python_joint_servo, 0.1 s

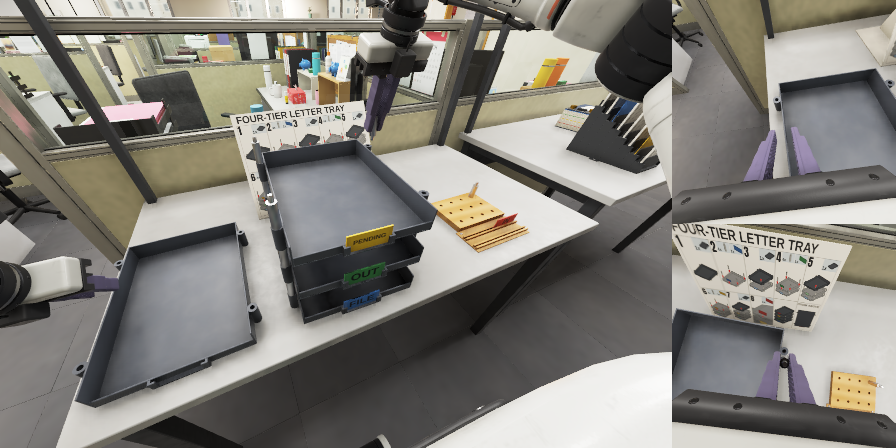R joints 125 33 -114 57 -70 86 18, 632 -310 282, 31 1 -95, 3 -100 0, 14. L joints 116 63 -124 119 -119 57 68, 542 299 79, 59 2 -81, 3 -100 0, 28. Torso joints 259. Base. Head -21 41. Camera 149 -30 457, 70 -27 -66, -36 -93 0
right.servo_j([2.181, 0.583, -1.983, 0.994, -1.223, 1.505, 0.320])
right.gripper.move(0.014)
left.servo_j([2.023, 1.101, -2.159, 2.075, -2.079, 1.002, 1.182])
left.gripper.move(0.028)
torso.move(0.259)
base.move(0.000, 0.000, 0.000)
head.move(-0.368, 0.716)

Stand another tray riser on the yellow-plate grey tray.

right.servo_j([2.174, 0.594, -1.985, 1.014, -1.228, 1.490, 0.329])
right.gripper.move(0.000)
left.servo_j([2.023, 1.102, -2.160, 2.076, -2.079, 1.001, 1.181])
head.move(-0.370, 0.717)
